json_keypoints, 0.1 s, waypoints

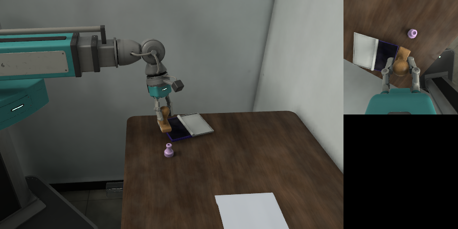R 460 398 96, 31 -5 -95, -14 -99 1, 29. Camera 960 -188 610, -53 65 -55, 77 64 2
{"arm": {"points": [422.5, 403.8, 210.3, 463.1, 421.8, 96.1, 456.2, 373.5, 96.5]}}

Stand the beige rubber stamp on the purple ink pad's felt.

{"arm": {"points": [417.8, 446.9, 210.0, 454.7, 466.5, 95.8, 455.3, 427.2, 96.1]}}
